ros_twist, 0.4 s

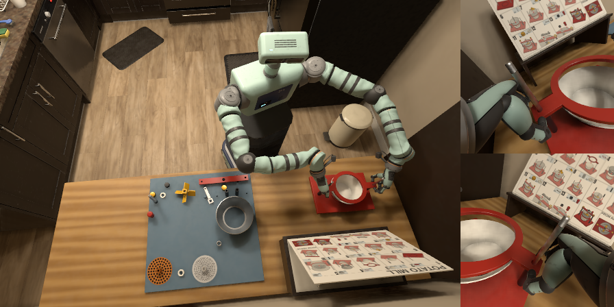R 594 29 104, 14 33 -94, 94 -35 2, 15, tips 13 18 92, 15 53 92, 5 38 53. L 673 241 104, -12 -34 -93, -94 35 -1, 16, tips 12 -17 91, 15 -53 91, 5 -38 52. Base. Camera 718 -497 1207, -39 17 -90, 42 91 -1

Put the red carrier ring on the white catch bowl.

right_twist: {linear: {x: -0.001, y: -0.001, z: -0.009}, angular: {x: 0.00, y: 0.00, z: 0.00}}
right_gripper: {position: 0.001}
right_thumb: {thumb_x: 0.000, thumb_y: 0.000, thumb_z: 0.000}
right_index: {index_x: 0.000, index_y: 0.000, index_z: 0.000}
right_middle: {middle_x: 0.000, middle_y: 0.000, middle_z: 0.000}
left_twist: {linear: {x: 0.000, y: -0.001, z: -0.008}, angular: {x: -0.01, y: 0.00, z: 0.01}}
left_gripper: {position: 0.001}
left_thumb: {thumb_x: 0.002, thumb_y: -0.002, thumb_z: 0.001}
left_index: {index_x: 0.000, index_y: 0.000, index_z: 0.000}
left_middle: {middle_x: 0.000, middle_y: 0.000, middle_z: 0.000}
cmd_vel: {linear: {x: 0.000, y: 0.000}, angular: {z: 0.000}}
